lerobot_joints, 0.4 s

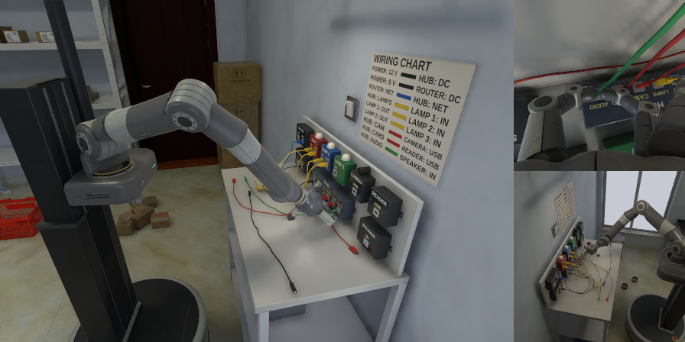R joints 32 64 34 95 -28 -18 -85, 822 23 43, 73 32 -60, -23 95 23, 2, tips 0 -16 158, 30 126 156, 0 10 160, -30 126 155. Torso joints 780. Camera 507 -860 671, 4 89 -45, 100 -4 -1
{"j1.pos": 32.0, "j2.pos": 64.4, "j3.pos": 33.7, "j4.pos": 95.0, "j5.pos": -27.7, "j6.pos": -17.9, "j7.pos": -85.5, "grip.pos": 1, "thumb_x.pos": 0.0, "thumb_y.pos": -15.5, "thumb_z.pos": 158.2, "index_x.pos": 30.3, "index_y.pos": 125.5, "index_z.pos": 155.8, "middle_x.pos": 0.0, "middle_y.pos": 10.0, "middle_z.pos": 160.2, "ring_x.pos": -30.3, "ring_y.pos": 126.1, "ring_z.pos": 155.3, "t1.pos": 780.4}

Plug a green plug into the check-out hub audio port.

{"j1.pos": 31.4, "j2.pos": 65.1, "j3.pos": 34.0, "j4.pos": 93.0, "j5.pos": -28.5, "j6.pos": -16.4, "j7.pos": -85.4, "grip.pos": 0, "thumb_x.pos": 0.0, "thumb_y.pos": 0.9, "thumb_z.pos": 148.0, "index_x.pos": 30.3, "index_y.pos": 125.7, "index_z.pos": 155.6, "middle_x.pos": 0.0, "middle_y.pos": -12.8, "middle_z.pos": 144.1, "ring_x.pos": -30.3, "ring_y.pos": 126.7, "ring_z.pos": 155.8, "t1.pos": 780.4}
